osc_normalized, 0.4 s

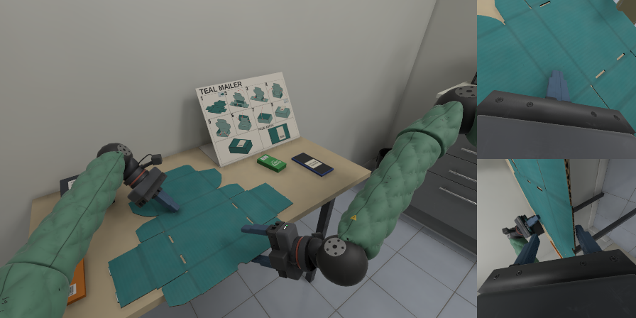R 691 102 24, 82 41 -40, -43 -3 -90, 71. L 921 220 18, -45 -50 -74, -74 68 -1, 0. Base. Camera 385 313 504, 73 -43 -54, -52 -85 -2

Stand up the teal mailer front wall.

[-0.001, -0.002, -0.002, 0.008, -0.006, 0.000, 1.00, 0.000, 0.000, 0.000, 0.000, 0.000, 0.000, 1.00, 0.000, 0.000, 0.000]
